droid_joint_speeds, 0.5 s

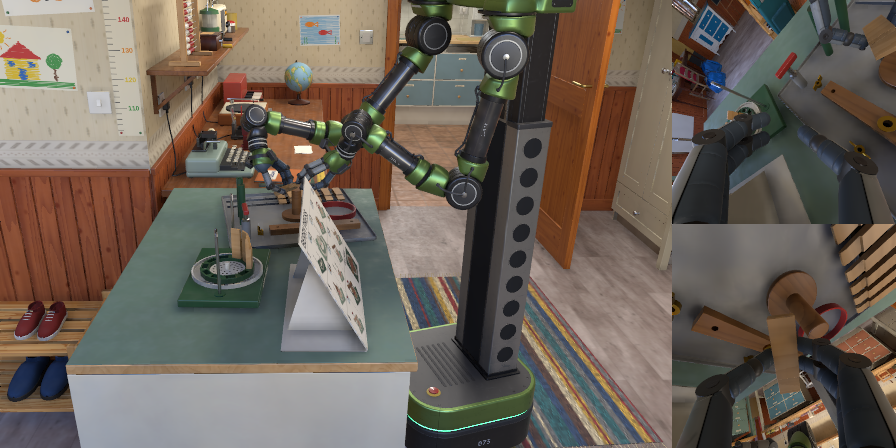R joints 2 32 74 34 -105 152, 591 -170 127, -54 10 -83, -61 -72 32, 20, tips 0 -17 144, 12 19 146, -12 20 146. L joints -24 5 121 19 -102 48, 566 6 191, 76 -14 -63, -60 -51 -61, 30, tips 0 24 145, 12 -23 147, -12 -22 146. Torso joints 640. Base. Camera 993 1627 790, -28 -87 -39, -95 30 2

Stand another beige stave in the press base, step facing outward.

[-0.22, 0.24, -0.51, 0.18, -0.11, -0.17, 0.96, 0.000, 0.000, 0.000, 0.000, 0.000, 0.000, 0.000, 0.000, 0.000, 0.05, -0.10, -0.05, 0.20, -0.02, -1.09, 0.77, 0.000, 0.000, 0.000, 0.000, 0.000, 0.000, 0.000, 0.000, 0.000, 0.000, 0.000, 0.000, 0.000]
